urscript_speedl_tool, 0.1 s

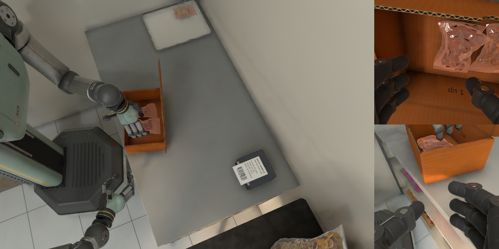R -245 1087 220, 19 43 88, 98 -4 -19, 30, tips 0 -24 144, 23 23 146, 0 23 146, -23 23 146. L -184 1067 433, 33 94 -6, -11 10 99, 69, tips 0 45 145, 23 -42 147, 0 -42 147, -23 -41 147. Base. Camera 1929, 0 93 37, 100 0 0

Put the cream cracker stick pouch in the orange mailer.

speedl(in_tool([0.000, 0.000, 0.000, 0.00, 0.00, 0.00]), a=5) # right
rq_move(194) # right
set_thumb([0.000, 0.000, 0.000]) # right
set_index([0.000, 0.000, 0.000]) # right
set_middle([0.000, 0.000, 0.000]) # right
set_ring([0.000, 0.000, 0.000]) # right
speedl(in_tool([-0.027, 0.185, -0.071, 0.02, -0.15, 0.02]), a=5) # left
rq_move(88) # left
set_thumb([0.000, 0.012, 0.002]) # left
set_index([0.000, -0.015, 0.000]) # left
set_middle([0.000, 0.000, 0.000]) # left
set_ring([0.000, -0.015, 0.000]) # left
set_base([0.000, 0.000, 0.00])
